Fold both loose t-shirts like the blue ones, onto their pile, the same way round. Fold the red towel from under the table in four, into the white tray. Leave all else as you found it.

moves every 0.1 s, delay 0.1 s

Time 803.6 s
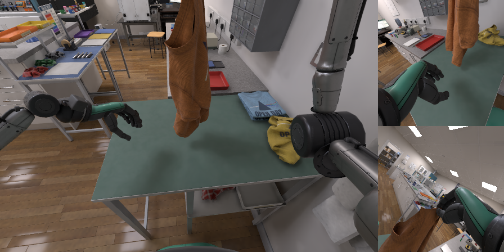C546 R510496354435567535441426532000t517544622i520559626m504555624r488551622l472553610e574559304 L458589335542590491461509408040t515481625i521426626m504425625r487426622l472423610e387568246 E495544

E515447
E519431
E517438
hold
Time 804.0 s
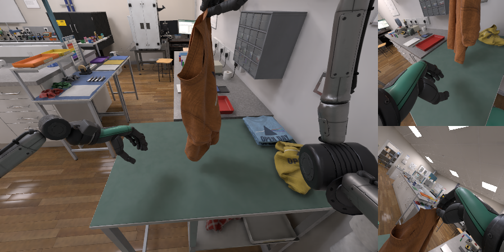C535 R516499351437567538443426535000t517544622i520559626m504555624r488551622l472553610e578562298 L463592336542590489456509410040t515481625i521426626m504425625r487426622l472423610e388571250 E498534

hold
hold
hold
hold
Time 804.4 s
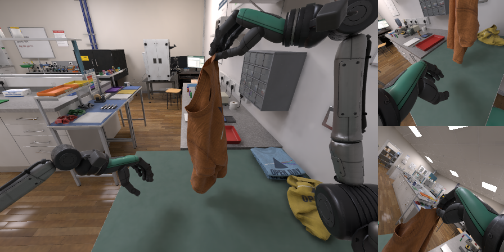C528 R521502350438567541444426537000t517544622i520559626m504555624r488551622l472553610e580565295 L467595336541590487453509412040t515481625i521426626m504425625r487426622l472423610e389574253 E500526

hold
hold
hold
hold
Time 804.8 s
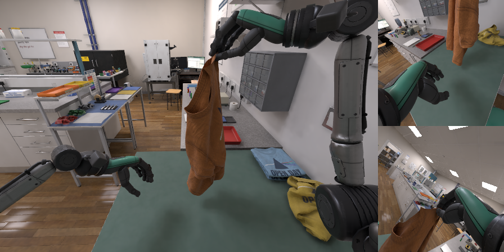C528 R521502350438567541444426537000t517544622i520559626m504555624r488551622l472553610e580565295 L467595336541590487453509412040t515481625i521426626m504425625r487426622l472423610e389574253 E500526

hold
hold
hold
hold
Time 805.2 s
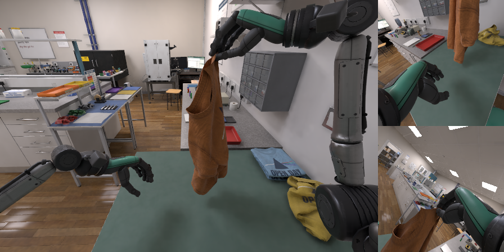C528 R521502350438567541444426537000t517544622i520559626m504555624r488551622l472553610e580565295 L467595336541590487453509412040t515481625i521426626m504425625r487426622l472423610e389574253 E500526

hold
hold
hold
hold
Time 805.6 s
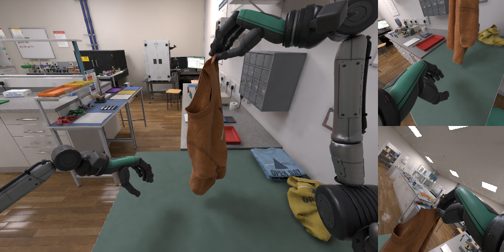C528 R521502350438567541444426537000t517544622i520559626m504555624r488551622l472553610e580565295 L467595336541590487453509412040t515481625i521426626m504425625r487426622l472423610e389574253 E500526

hold
hold
hold
hold
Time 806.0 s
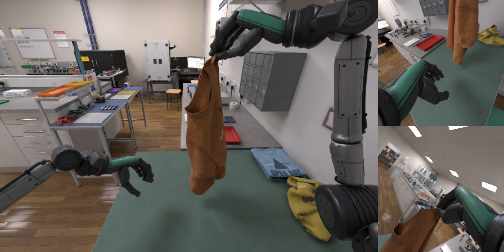C528 R521502350438567541444426537000t517544622i520559626m504555624r488551622l472553610e580565295 L467595336541590487453509412040t515481625i521426626m504425625r487426622l472423610e389574253 E500526

hold
hold
hold
hold
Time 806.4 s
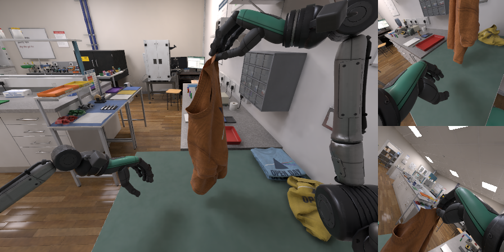C528 R521502350438567541444426537000t517544622i520559626m504555624r488551622l472553610e580565295 L467595336541590487453509412040t515481625i521426626m504425625r487426622l472423610e389574253 E500526

hold
hold
hold
hold
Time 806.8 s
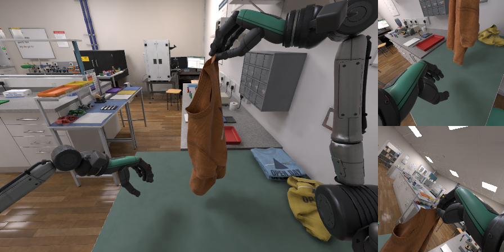C528 R521502350438567541444426537000t517544622i520559626m504555624r488551622l472553610e580565295 L467595336541590487453509412040t515481625i521426626m504425625r487426622l472423610e389574253 E500526

hold
hold
hold
hold
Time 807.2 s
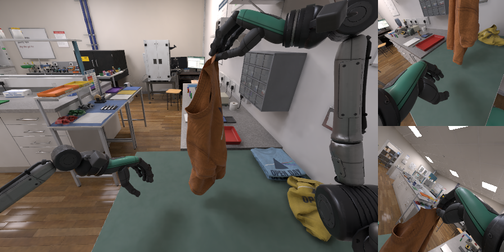C528 R521502350438567541444426537000t517544622i520559626m504555624r488551622l472553610e580565295 L467595336541590487453509412040t515481625i521426626m504425625r487426622l472423610e389574253 E500526

hold
hold
hold
hold
L501492501498497495500t500501500i500499500m500499500r500499500
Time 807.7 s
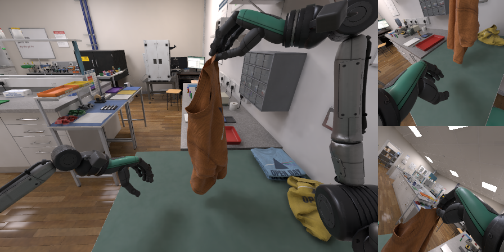C528 R521502350438567541444426537000t517544622i520559626m504555624r488551622l472553610e580565295 L467595336541590487453509412040t515481625i521426626m504425625r487426622l472423610e389574253 E500526

L503485502495495489500t500507500i500494500m500494500r500493500l500494500
L504483502494494487500t500508500i500492500m500492500r500492500l501493500
L504483502495494487500m500494500l500494500
L504483502495494488500
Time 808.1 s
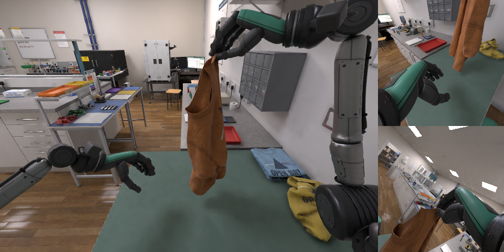C528 R521502350438567541444426537000t517544622i520559626m504555624r488551622l472553610e580565295 L468589337555582485461510408053t515487625i521419626m504419625r487419622l472417610e389575252 E500526

L504483502495494488500
L504483502495494487500
L504483502494494487500
L504483502494494487500
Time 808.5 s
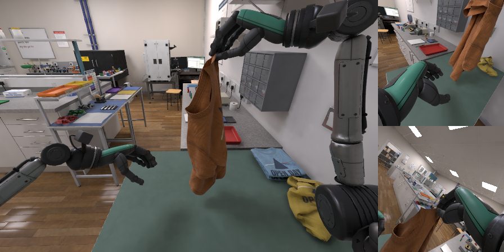C528 R521502350438567541444426537000t517544622i520559626m504555624r488551622l472553610e580565295 L471580338573567485473508404056t515488625i521418626m504418625r487418622l472415610e390576251 E500526

L505483502495493487500t500501500i500499500m500499500r500499500l500499500
L506482501496493486500
L506482501496492485500t500501500r500499500e499503493
L507482501496492485500
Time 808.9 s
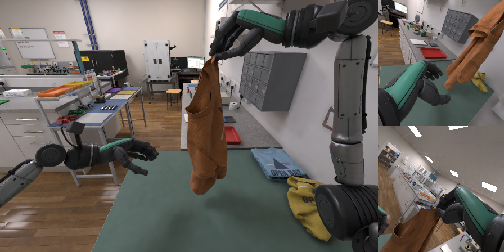C528 R521502350438567541444426537000t517544622i520559626m504555624r488551622l472553610e580565295 L474573339585551489483507402057t515489625i521417626m504417625r487417622l472414610e390578250 E500526

L507483500497492485500
L507482500497491485500
L508482500496491485500
L509482500496491484500
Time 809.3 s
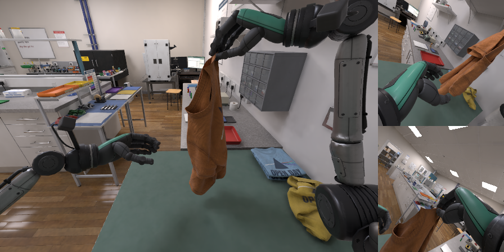C528 R521502350438567541444426537000t517544622i520559626m504555624r488551622l472553610e580565295 L477564339595530499498504400057t515489625i521417626m504417625r487417622l472414610e390580246 E500526

L508484500497492485500
L505490500499495491500
hold
L500499500
